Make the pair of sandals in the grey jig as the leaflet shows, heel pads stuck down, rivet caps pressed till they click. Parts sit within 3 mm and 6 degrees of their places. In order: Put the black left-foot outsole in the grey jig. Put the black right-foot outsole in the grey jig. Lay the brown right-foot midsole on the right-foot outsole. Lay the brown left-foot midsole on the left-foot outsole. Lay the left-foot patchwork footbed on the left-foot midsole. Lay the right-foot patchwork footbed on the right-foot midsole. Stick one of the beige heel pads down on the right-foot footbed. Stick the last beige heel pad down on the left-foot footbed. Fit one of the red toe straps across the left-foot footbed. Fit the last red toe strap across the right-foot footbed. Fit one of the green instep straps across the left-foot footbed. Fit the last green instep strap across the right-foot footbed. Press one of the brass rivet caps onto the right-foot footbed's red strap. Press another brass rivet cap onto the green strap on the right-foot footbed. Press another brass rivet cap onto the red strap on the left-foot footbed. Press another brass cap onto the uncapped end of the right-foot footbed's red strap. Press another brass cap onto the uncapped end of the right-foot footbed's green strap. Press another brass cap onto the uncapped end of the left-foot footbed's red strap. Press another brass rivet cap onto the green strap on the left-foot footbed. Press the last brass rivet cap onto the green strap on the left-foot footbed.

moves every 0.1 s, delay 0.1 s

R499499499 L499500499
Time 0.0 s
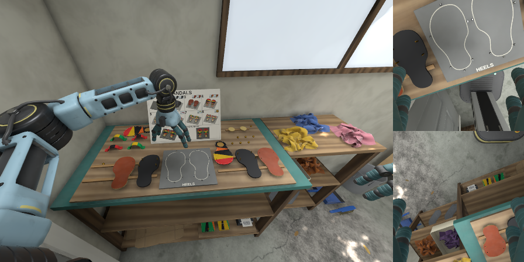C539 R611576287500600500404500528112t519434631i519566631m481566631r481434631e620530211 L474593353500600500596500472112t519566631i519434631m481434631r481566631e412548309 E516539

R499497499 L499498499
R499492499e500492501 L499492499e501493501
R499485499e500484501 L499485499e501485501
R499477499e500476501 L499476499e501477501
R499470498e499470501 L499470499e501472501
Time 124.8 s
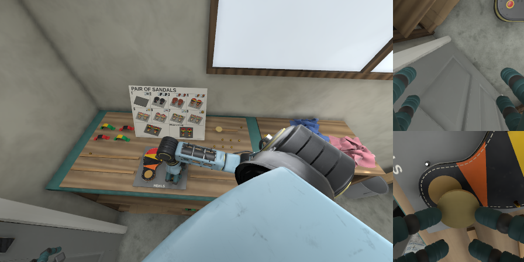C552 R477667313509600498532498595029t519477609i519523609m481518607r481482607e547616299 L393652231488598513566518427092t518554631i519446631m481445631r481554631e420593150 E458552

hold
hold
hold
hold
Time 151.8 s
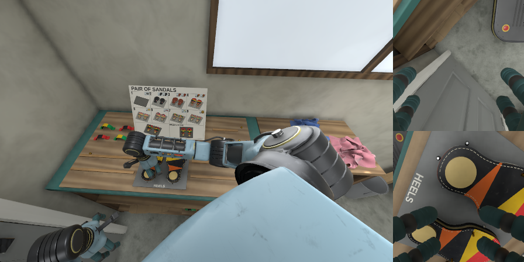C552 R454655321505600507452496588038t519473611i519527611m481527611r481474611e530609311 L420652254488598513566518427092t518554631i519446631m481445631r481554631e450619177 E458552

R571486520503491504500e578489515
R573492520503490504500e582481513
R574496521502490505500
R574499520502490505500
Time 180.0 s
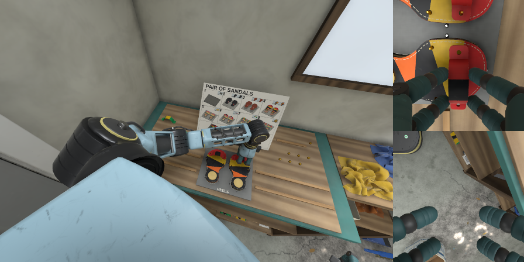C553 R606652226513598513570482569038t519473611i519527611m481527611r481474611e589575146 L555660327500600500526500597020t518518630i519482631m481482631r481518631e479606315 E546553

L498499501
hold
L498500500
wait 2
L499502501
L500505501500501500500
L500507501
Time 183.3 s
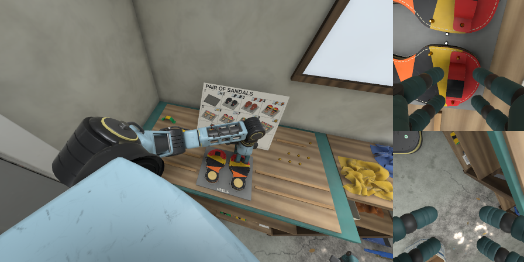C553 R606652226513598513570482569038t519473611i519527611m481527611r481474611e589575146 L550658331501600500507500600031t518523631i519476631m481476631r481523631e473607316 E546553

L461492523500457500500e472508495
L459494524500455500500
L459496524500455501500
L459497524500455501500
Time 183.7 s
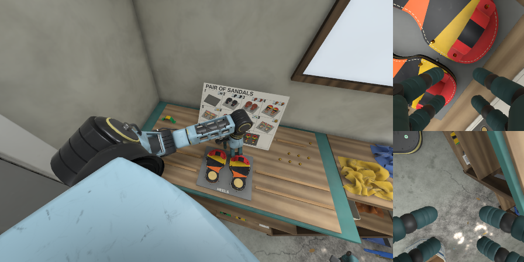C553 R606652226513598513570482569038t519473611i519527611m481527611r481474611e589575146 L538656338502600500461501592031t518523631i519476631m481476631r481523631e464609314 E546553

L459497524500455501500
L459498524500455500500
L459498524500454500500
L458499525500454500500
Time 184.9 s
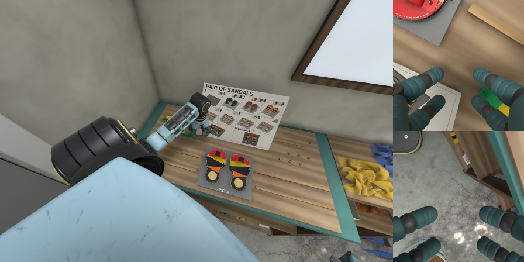C553 R606652226513598513570482569038t519473611i519527611m481527611r481474611e590575146 L500655362501600500406501466031t518523631i519476631m481476631r481523631e449613305 E546553

L459501524500455501500
L460501523500455501500
L462502522500457501500
L464502520500460500500
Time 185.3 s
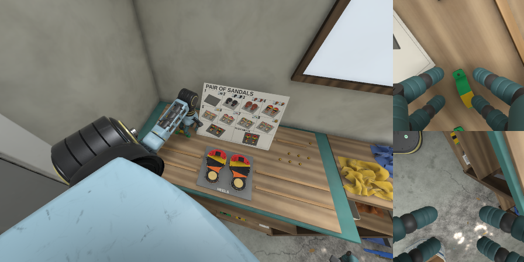C553 R606652226513598513570482569038t519473611i519527611m481527611r481474611e590575146 L488655369501600500434501425031t518523631i519476631m481476631r481523631e450614304 E546553

L471504516500468500500
L480507511501478500500
L488507506501487501500
L494505503
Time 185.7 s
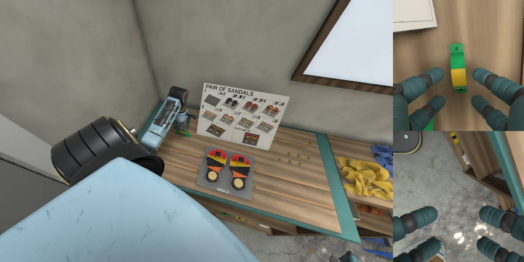C553 R606652226513598513570482569038t519473611i519527611m481527611r481474611e590575146 L479656374501600500461500408031t518523631i519476631m481476631r481523631e450614304 E546553

hold
hold
hold
hold
hold
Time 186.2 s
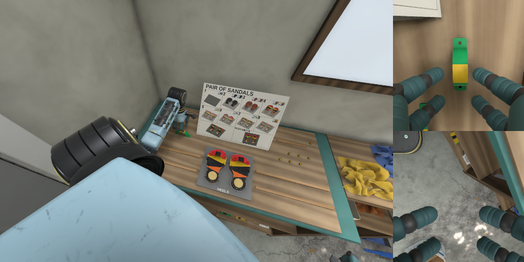C553 R606652226513598512570482569038t519473611i519527611m481527611r481474611e590575146 L478658375500600501466501406031t518523631i519476631m481476631r481523631e451614304 E546553

L500499499
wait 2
L500505498500499500500
L499511498499498500500
L499519498
L499523498
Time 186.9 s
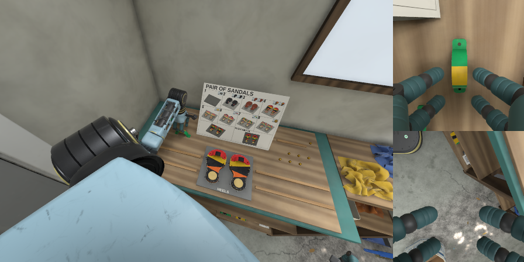C553 R606652226513598513570482569038t519473611i519527611m481527611r481474611e590575146 L478661375500600500467500406031t518523631i519476631m481476631r481523631e451614304 E546553

L499521498500499500500
L499517498
L500513499
L500510499
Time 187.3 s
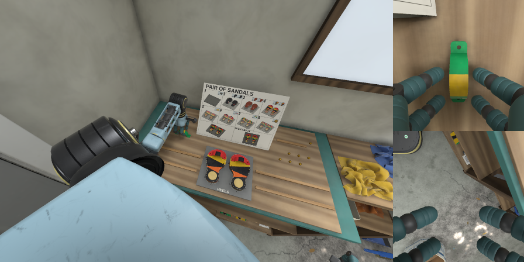C553 R606652226513598513570482569038t519473611i519527611m481527611r481474611e590575146 L478667374500600500468500405031t518523631i519476631m481476631r481523631e451614303 E546553

hold
hold
L499501499
hold
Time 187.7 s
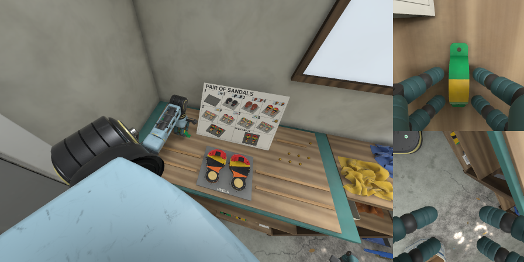C553 R606652226513598512570482569038t519473611i519527611m481527611r481474611e590575146 L478668374500600500468500405031t518523631i519476631m481476631r481523631e452615303 E546553

hold
hold
hold
L498499500
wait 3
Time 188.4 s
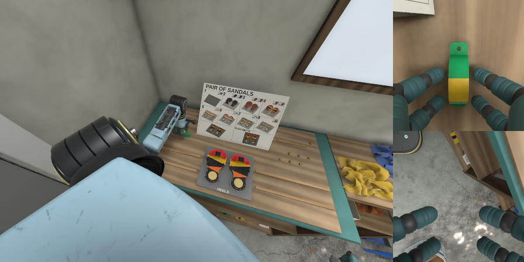C553 R606652226513598513570482569038t519473611i519527611m481527611r481474611e590575146 L478668375500600500468500405031t518523631i519476631m481476631r481523631e451615303 E546553

hold
Lt500496500i500504500m500505500r500495500
hold
Lr500495500
Lt500496500i500504500m500504500r500496500
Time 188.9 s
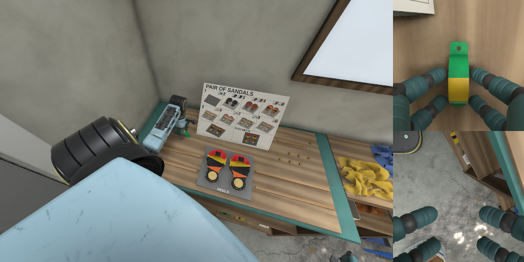C553 R606652226513598512570482569038t519473611i519527611m481527611r481474611e590575146 L478668375500600500468500405024t518519631i519480631m481481631r481519631e451615303 E546553

Lt500501500i500500501m500501500r500499500
Lt500499500i500503499m500504499r500496499
hold
Lt500497500i500504499m500504499r500495499
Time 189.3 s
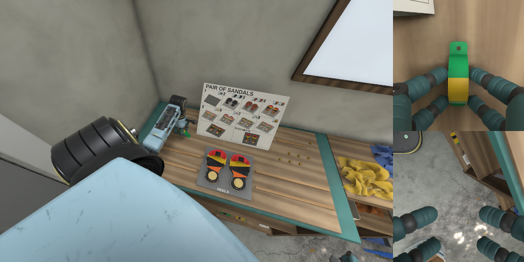C553 R606652226513598512570482569038t519473611i519527611m481527611r481474611e590575146 L478668375500600500468500405021t518518631i519482630m481482631r481518631e451615303 E546553

hold
Lm500504499
L499498499
L499496499t500499499
L499492499
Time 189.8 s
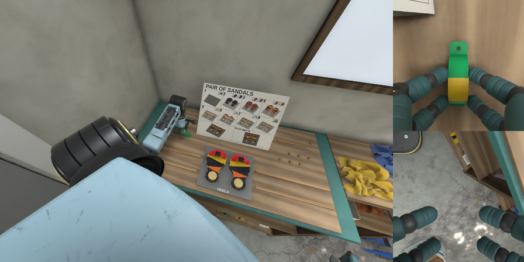C553 R606652226513598512570482569038t519473611i519527611m481527611r481474611e590575146 L478668375500600500468500405020t518518631i519482631m481482631r481517631e451615303 E546553

L499487498
L499482494
L499479486
L498478474
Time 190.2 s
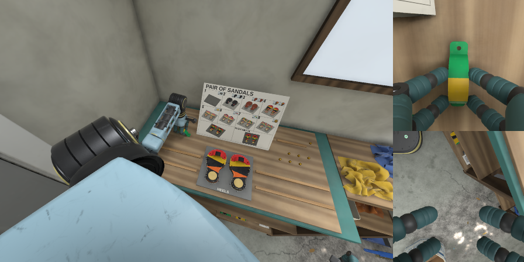C553 R606652226513598512570482569038t519473611i519527611m481527611r481474611e590575146 L478664374500600500468500405020t518518630i519482631m481482631r481517631e450615302 E546553

L498478461500499500500
L498481450e492510461
L500485443
L503489440499499500500
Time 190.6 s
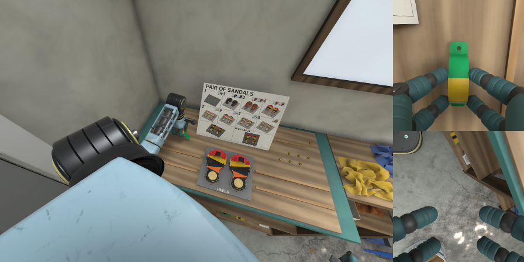C553 R606652226513598512570482569038t519473611i519527611m481527611r481474611e590575146 L478657362500600501468501405020t518518630i519482631m481482631r481517631e447618290 E546553

L507492439
L514494441
L523497444499498500500
L532498451
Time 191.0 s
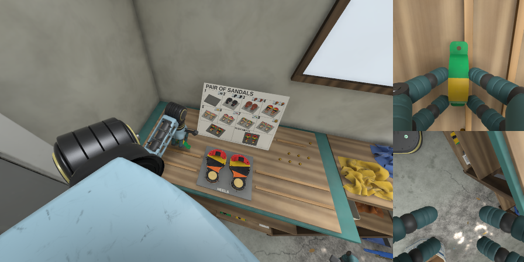C553 R606652226513598512570482569038t519473611i519527611m481527611r481474611e590576147 L480655345500600501469501405020t518518630i519482631m481482631r481517631e446619279 E546553

L541499458
L549500467
L555500476499499499500
L558500484499499499500
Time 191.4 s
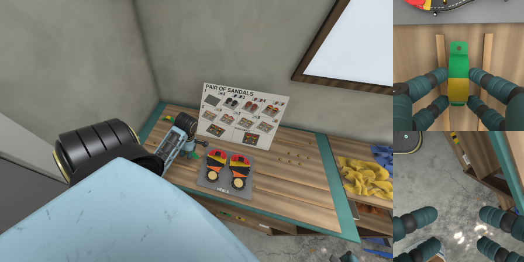C553 R606652226513598513570482569038t519473611i519527611m481527611r481474611e590576147 L494655331499600501470501404020t518518630i519482631m481482631r481517631e452620271 E546553

L559500490
L558501494500499499500
L556501497500499499500
L546503498
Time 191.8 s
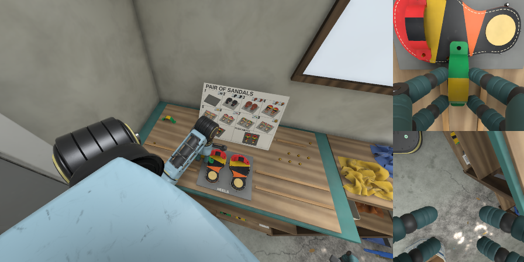C553 R606652226513598513570482569038t519473611i519527611m481527611r481474611e589576147 L513655327499600500472500404020t518518630i519482631m481482631r481517631e464621274 E546553

L532506499
L518507500
hold
hold
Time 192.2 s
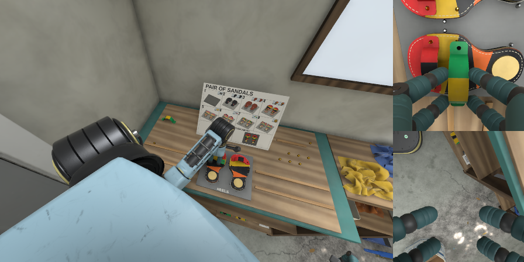C553 R606652226513598513570482569038t519473611i519527611m481527611r481474611e589575146 L523657327500600500472500404020t518518630i519482631m481482631r481517631e469620276 E546553

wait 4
L498500500
hold
hold
L498504500500499501500
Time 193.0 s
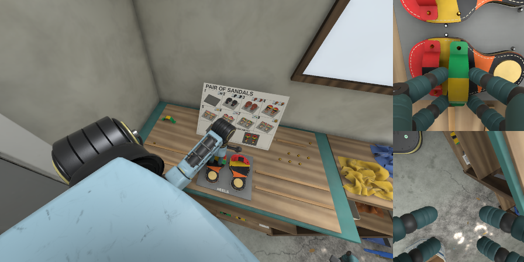C553 R606652226513598513570482569038t519473611i519527611m481527611r481474611e589575146 L523657327500600500472500404020t518518630i519482631m481482631r481517631e469620276 E546553

L497507501500499502500
L497509500
L498508500
L498507500
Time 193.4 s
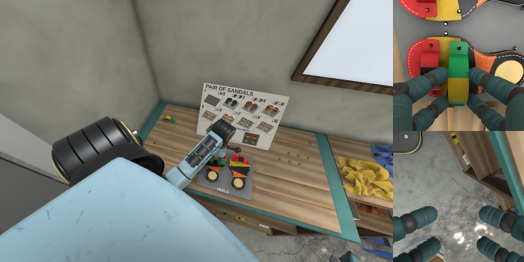C553 R606652226513598513570482569038t519473611i519527611m481527611r481474611e589575146 L523659327498600500473500404020t518518630i519482631m481482631r481517631e469620276 E546553

L499507500
L498507500
L498507500
hold
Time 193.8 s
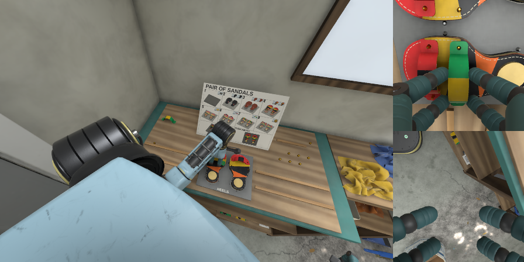C553 R606652226513598513570482569038t519473611i519527611m481527611r481474611e589575147 L523662327498600500473500404020t518518630i519482631m481482631r481517631e469620276 E546553

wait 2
Lt500499500i500502499m500503499r500497499
Lt500499500i500501500m500501500r500499500
Lt500501500i500499500m500499500r500501500
Lt500503500i500496500m500497500r500503500
Lt500504500i500496500m500496500r500504500
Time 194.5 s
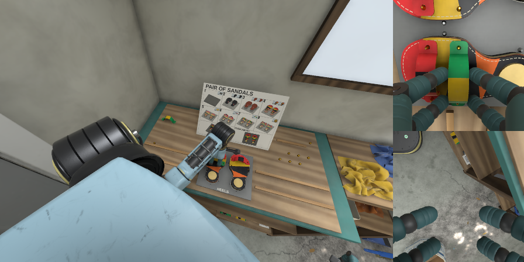C553 R606652226513598513570482569038t519473611i519527611m481527611r481474611e589575147 L523663327498600500473500404021t519518630i519481631m481481631r481518631e468620276 E546553

hold
Li500498500m500497500r500504500
Lt500501500i500498500
L499499500
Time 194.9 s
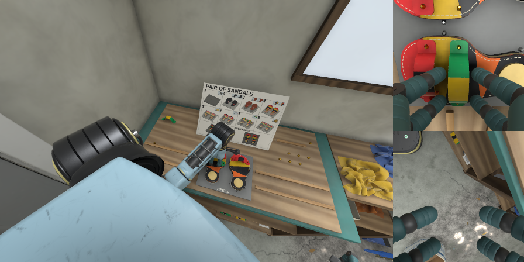C553 R606652226513598513570482569038t519473611i519527611m481527611r481474611e589575147 L523663327498600500473500404028t518522631i519478630m481477631r481523631e468620276 E546553

L499495500
L498491501i500498501
L494485506
L488482512t500501500
